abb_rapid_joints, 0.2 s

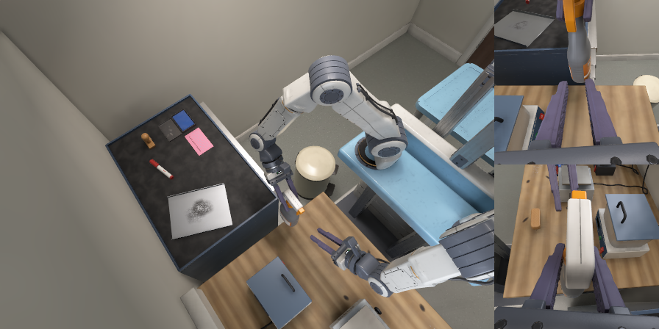R joints 37 33 120 47 66 26, 605 -224 273, 11 75 -65, 99 -14 0, 32. L joints -16 38 134 108 54 8, 598 -101 237, 10 -83 -55, -99 -11 -2, 23. Torso joints 868. Camera 846 -10 1213, -20 -41 -89, -80 59 -9
T_ROB_R: MoveAbsJ [36.6,32.9,120.1,47.2,65.6,26.2], vmax, fine, tool0;
T_ROB_R: g_MoveTo 32.3;
T_ROB_L: MoveAbsJ [-16.1,37.9,134.3,108.0,53.9,7.5], vmax, fine, tool0;
T_ROB_L: g_MoveTo 23.4;
Set_torso [867.6];

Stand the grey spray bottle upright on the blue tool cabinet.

T_ROB_R: MoveAbsJ [41.3,26.2,119.6,49.9,67.6,34.7], vmax, fine, tool0;
T_ROB_R: g_MoveTo 0.0;
T_ROB_L: MoveAbsJ [-6.5,37.2,131.4,98.3,56.4,10.0], vmax, fine, tool0;
T_ROB_L: g_MoveTo 53.3;
